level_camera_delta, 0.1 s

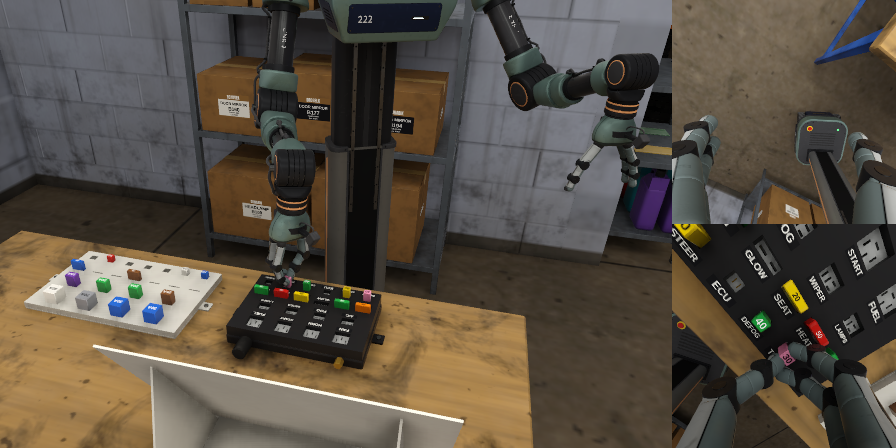R -91 630 918, -8 100 -5, -72 -10 -69, 0, tips 0 -8 145, 12 12 147, -12 -2 142. L 578 474 1059, 0 100 0, -97 0 -24, 126, tips 0 75 145, 12 -74 147, -12 -74 147. Base. Camera 678, 1 48 87, 100 -1 0

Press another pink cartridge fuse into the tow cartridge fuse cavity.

R499511502501500500500t500526484i500471484m500487493 L500500500 B500500500
